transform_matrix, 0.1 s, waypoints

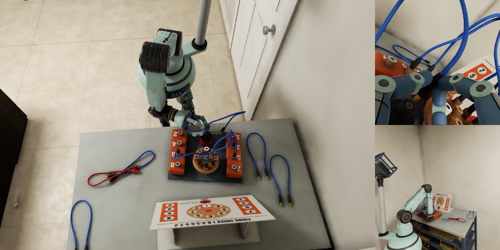R 421 -32 146, 81 58 6, 55 -81 21, 5, tips 0 -16 145, 4 7 144, -6 6 142. Base. Camera 906 -359 1213, -44 21 -87, 44 90 0
matrix: -0.174 0.554 0.814 0.421 0.138 -0.805 0.577 -0.032 0.975 0.213 0.063 0.146; gripper: 0.005; thumb: 0.000 -0.016 0.145; index: 0.004 0.007 0.144; middle: -0.006 0.006 0.142
base: 0.000 0.000 0.000

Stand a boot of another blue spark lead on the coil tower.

matrix: -0.172 0.554 0.814 0.421 0.143 -0.804 0.577 -0.032 0.975 0.216 0.059 0.145; gripper: 0.018; thumb: 0.000 0.009 0.130; index: -0.020 -0.012 0.119; middle: 0.016 -0.010 0.123
